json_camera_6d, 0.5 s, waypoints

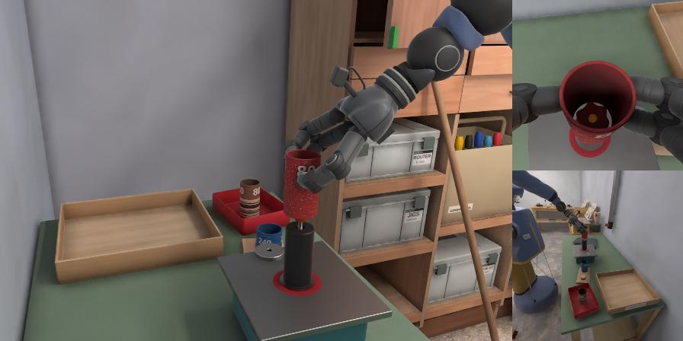R 63 6 696, -74 65 16, -10 -35 93, 46, tips 0 -37 162, 15 31 160, -15 32 160. Camera 1338, 2 -94 -34
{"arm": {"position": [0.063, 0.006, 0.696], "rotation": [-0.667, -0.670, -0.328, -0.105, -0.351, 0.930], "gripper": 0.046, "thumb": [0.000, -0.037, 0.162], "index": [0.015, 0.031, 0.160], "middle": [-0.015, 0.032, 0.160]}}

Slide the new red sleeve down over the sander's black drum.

{"arm": {"position": [0.063, 0.038, 0.707], "rotation": [-0.667, -0.669, -0.328, -0.105, -0.351, 0.931], "gripper": 0.031, "thumb": [0.000, -0.027, 0.158], "index": [0.015, 0.025, 0.158], "middle": [-0.015, 0.024, 0.158]}}
